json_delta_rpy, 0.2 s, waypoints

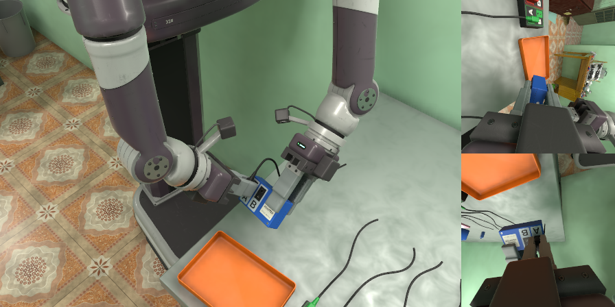R 413 -119 930, 16 69 -71, -98 2 -20, 10. L 479 -91 925, 13 -73 -67, -9 -68 73, 30. Camera 741 -391 1519, -52 38 -76, 59 81 0

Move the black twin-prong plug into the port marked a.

{"right": {"position": {"x": -0.2, "y": 7.4, "z": -8.5}, "rotation": {"roll": 0.9, "pitch": -1.4, "yaw": -1.2}, "grip": 0.00}, "left": {"position": {"x": -0.6, "y": -3.0, "z": 3.9}, "rotation": {"roll": -1.2, "pitch": 1.1, "yaw": 0.9}, "grip": 0.21}}
